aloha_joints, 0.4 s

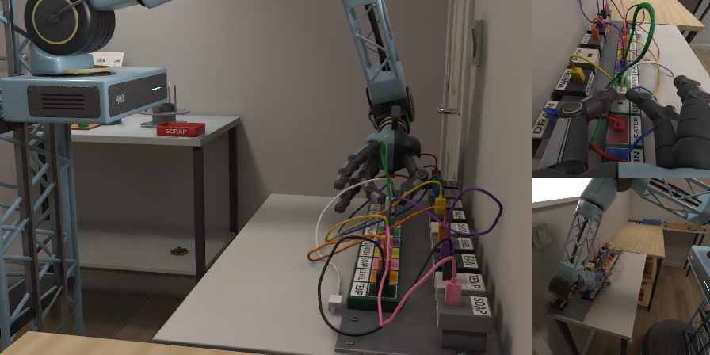R joints 0 63 28 99 103 -89 76, 683 -1 75, 0 -87 -49, -100 0 -1, 12, tips 0 -18 176, 30 95 176, 0 17 178, -30 95 176. Torso joints 597. Base. Camera 673 -1274 394, -17 96 -22, 98 18 0
[-0.002, 1.105, 0.493, 1.722, 1.793, -1.561, 1.320, 0.08, 0.000, -0.018, 0.176, 0.030, 0.095, 0.176, 0.000, 0.017, 0.178, -0.030, 0.095, 0.176, 0.597, 0.000, 0.000, 0.000]

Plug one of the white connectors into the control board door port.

[-0.012, 1.125, 0.480, 1.718, 1.774, -1.556, 1.329, 0.00, 0.000, -0.006, 0.171, 0.030, 0.095, 0.176, 0.000, -0.002, 0.170, -0.030, 0.094, 0.176, 0.597, 0.000, 0.000, 0.000]
